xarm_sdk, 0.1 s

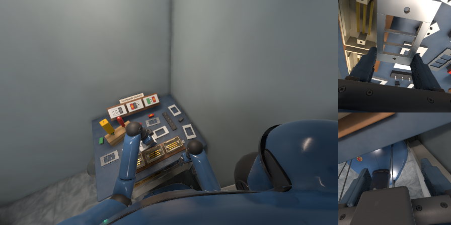R 270 -200 24, 0 0 -100, 0 -100 0, 94. L 444 -5 102, 14 -29 -95, 96 29 6, 63. Base. Camera 103 -22 776, 60 -18 -78, -28 -96 0
right.set_servo_cartesian([270.5, -200.4, 24.2, -180.0, 0.0, 0.0])
right.set_gripper_position(850)
left.set_servo_cartesian([444.2, -5.1, 102.2, 176.6, 18.3, 105.7])
left.set_gripper_position(568)
base.move(0.0, 0.0, 0.0)

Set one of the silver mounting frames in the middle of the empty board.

right.set_servo_cartesian([270.5, -200.3, 24.1, -180.0, 0.0, 0.0])
left.set_servo_cartesian([399.6, -7.5, 84.1, 178.8, 16.0, 101.9])
left.set_gripper_position(479)
base.move(0.1, -0.1, 0.0)
